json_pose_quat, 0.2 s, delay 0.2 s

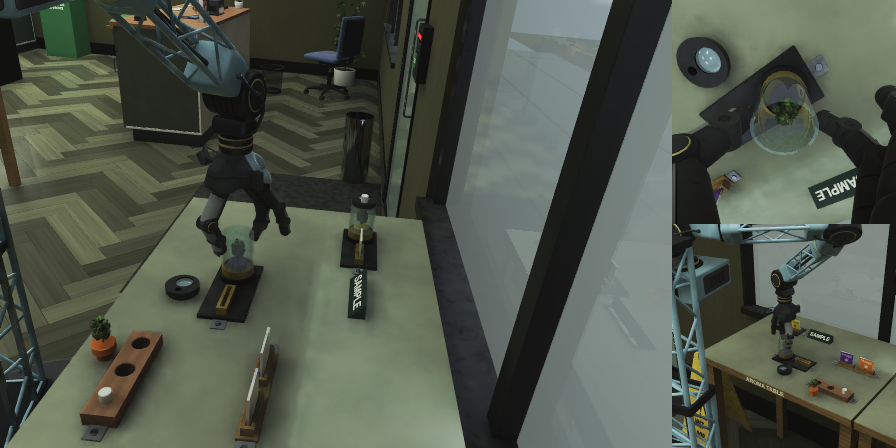R 508 -157 957, 1 0 -100, 77 64 1, 60, tips 0 -42 175, 30 95 176, 0 41 178, -30 96 176. Camera 521 -1028 1446, 18 87 -46, 98 -16 8
{"arm": {"position": [0.508, -0.157, 0.957], "rotation": [0.006, 0.422, 0.907, 0.001], "gripper": 0.060, "thumb": [0.000, -0.042, 0.175], "index": [0.030, 0.095, 0.176], "middle": [0.000, 0.041, 0.178], "ring": [-0.030, 0.096, 0.176]}}

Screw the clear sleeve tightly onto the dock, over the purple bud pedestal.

{"arm": {"position": [0.508, -0.157, 0.965], "rotation": [0.006, 0.423, 0.906, 0.001], "gripper": 0.077, "thumb": [0.000, -0.051, 0.175], "index": [0.030, 0.113, 0.165], "middle": [0.000, 0.048, 0.178], "ring": [-0.030, 0.113, 0.165]}}
